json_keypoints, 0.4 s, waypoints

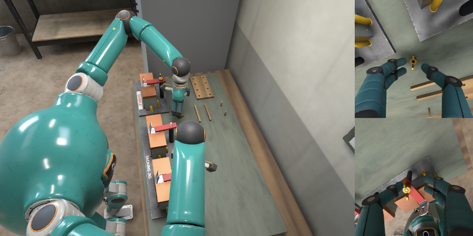R 417 -99 165, -1 1 -100, -42 -91 0, 42, tips 0 -30 145, 12 29 146, -12 29 147. L 439 261 61, -2 -5 -100, 38 93 -6, 30, tips 0 24 145, 12 -23 147, -12 -23 147. Base. Camera 350 -397 854, 8 61 -79, 99 -11 1
{"right": {"points": [417.5, -99.4, 285.5, 429.7, -70.5, 165.6, 403.4, -126.7, 165.4], "thumb": [0.0, -30.3, 145.5], "index": [11.5, 28.6, 146.3], "middle": [-11.5, 29.0, 146.6]}, "left": {"points": [441.2, 267.6, 181.2, 448.0, 284.4, 60.0, 429.3, 238.3, 62.8], "thumb": [0.0, 24.0, 145.5], "index": [11.5, -22.7, 146.7], "middle": [-11.5, -23.0, 146.6]}, "base": [0.0, 0.0, 0.000]}

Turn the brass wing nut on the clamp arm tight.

{"right": {"points": [402.5, -123.3, 285.4, 414.6, -93.6, 165.7, 388.4, -149.6, 165.1], "thumb": [0.0, -30.4, 145.5], "index": [11.5, 28.5, 146.2], "middle": [-11.5, 28.6, 146.5]}, "left": {"points": [441.2, 267.3, 181.3, 448.0, 284.2, 60.0, 429.2, 237.9, 62.8], "thumb": [0.0, 24.3, 145.4], "index": [11.5, -23.3, 146.7], "middle": [-11.5, -23.2, 146.5]}, "base": [-0.1, 0.2, 0.000]}
